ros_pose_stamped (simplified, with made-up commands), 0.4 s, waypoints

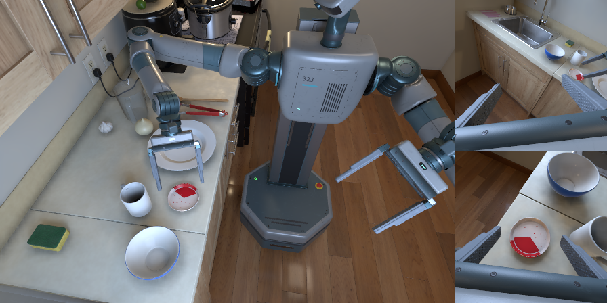R 470 -441 72, 55 20 -81, 34 -94 0, 128. L 574 49 243, 43 -75 -50, -68 -63 36, 128. Camera 940 -196 819, -64 -11 -76, -15 99 -2
right_pose: {position: {x: 0.4701, y: -0.4410, z: 0.0723}, orientation: {x: -0.937, y: -0.166, z: -0.304, w: 0.053}}
right_gripper: {position: 0.1276}
left_pose: {position: {x: 0.5740, y: 0.0492, z: 0.2432}, orientation: {x: 0.825, y: -0.264, z: 0.369, w: 0.336}}
left_gripper: {position: 0.1280}

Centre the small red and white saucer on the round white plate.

right_pose: {position: {x: 0.4884, y: -0.4341, z: 0.0216}, orientation: {x: -0.936, y: -0.165, z: -0.306, w: 0.054}}
right_gripper: {position: 0.1280}
left_pose: {position: {x: 0.5741, y: 0.0488, z: 0.2431}, orientation: {x: 0.825, y: -0.264, z: 0.370, w: 0.336}}
